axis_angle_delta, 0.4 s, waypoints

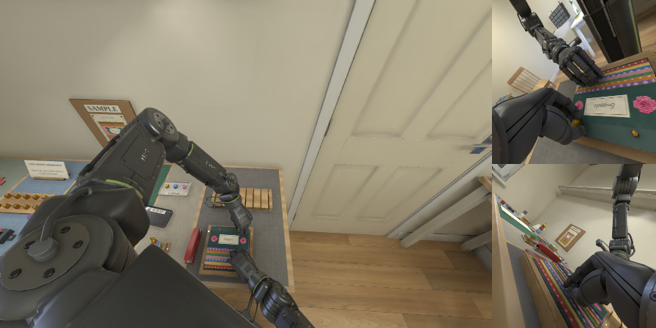R 271 205 39, 17 63 -76, 20 73 65, 0, tips 11 35 102, 20 40 105, 3 41 105, -11 40 102, -23 40 92. L 373 236 51, 0 -1 -100, 35 94 0, 10, tips 14 -27 104, 20 -48 105, 5 -51 106, -8 -36 47, -18 -35 43. Base. Head 33 46. Camera 120 45 738, 58 38 -72, 54 -84 0

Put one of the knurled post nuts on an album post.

right position: 0.0 0.0 -0.2; rotation: -0.97 0.12 -0.19 0.7; thumb: 0.0 -0.1 0.0; index: -0.1 -0.1 -0.1; middle: 0.0 -0.2 0.0; ring: 0.0 0.1 0.0; little: 0.0 0.0 0.0
left position: 0.2 0.0 0.1; rotation: 0.00 0.01 1.00 20.6; gripper: 0.9; thumb: 0.0 0.1 0.0; index: 0.0 -0.1 0.0; middle: 0.0 -0.1 0.0; ring: 0.0 0.1 0.0; little: 0.0 0.0 0.0
base: 0.0 0.0 0.0
